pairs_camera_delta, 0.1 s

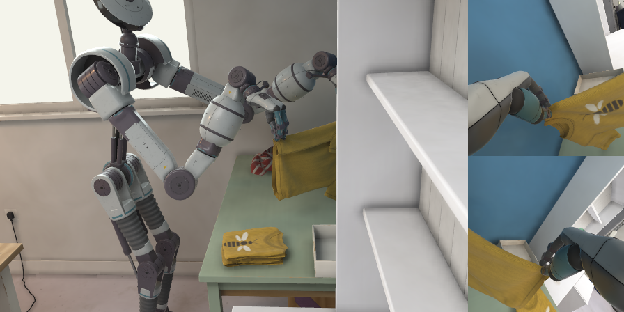R 158 -72 1679, 23 97 12, 52 -2 -85, 0, tips 21 52 153, 32 66 154, 6 64 154. L 462 -164 1868, 21 97 12, -52 1 85, 0, tips 23 -53 153, 29 -73 154, 7 -61 154. Base. Camera 1685, -7 -93 -35

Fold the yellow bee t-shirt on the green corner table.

R: position x=+2 y=-1 z=-1 rotation rx=-0.5 ry=+1.5 rz=+0.2 thumb thumb_x=+4 thumb_y=+31 thumb_z=-14 index index_x=-3 index_y=-19 index_z=-8 middle middle_x=+1 middle_y=-8 middle_z=-4 | L: position x=+8 y=+1 z=-7 rotation rx=+0.0 ry=+1.0 rz=-0.1 grip=+1 thumb thumb_x=+2 thumb_y=-29 thumb_z=-13 index index_x=+0 index_y=+19 index_z=-8 middle middle_x=+0 middle_y=+9 middle_z=-5 | base forward=+0 left=+0 turn_left=+0.0
